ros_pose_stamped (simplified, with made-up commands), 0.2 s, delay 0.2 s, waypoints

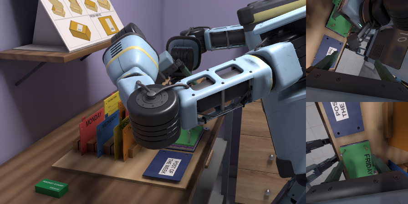R 338 34 935, 1 2 -100, 100 1 1, 82. L 317 151 1064, -54 -36 -76, -77 -18 62, 110. Base. Camera 73 1080 1357, 31 -90 -31, -95 -32 0
right_pose: {position: {x: 0.3376, y: 0.0338, z: 0.9347}, orientation: {x: -0.704, y: -0.710, z: -0.011, w: 0.006}}
right_gripper: {position: 0.0815}
left_pose: {position: {x: 0.3167, y: 0.1514, z: 1.0635}, orientation: {x: 0.758, y: -0.555, z: -0.118, w: 0.322}}
left_gripper: {position: 0.1096}
base: {forward: 0.0000, left: 0.0000, turn_left: 0.000}

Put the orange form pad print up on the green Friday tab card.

right_pose: {position: {x: 0.3665, y: -0.0370, z: 0.9617}, orientation: {x: -0.698, y: -0.703, z: -0.095, w: 0.095}}
right_gripper: {position: 0.0199}
left_pose: {position: {x: 0.3187, y: 0.1295, z: 1.0690}, orientation: {x: 0.755, y: -0.604, z: -0.087, w: 0.238}}
base: {forward: -0.0004, left: -0.0004, turn_left: 0.000}
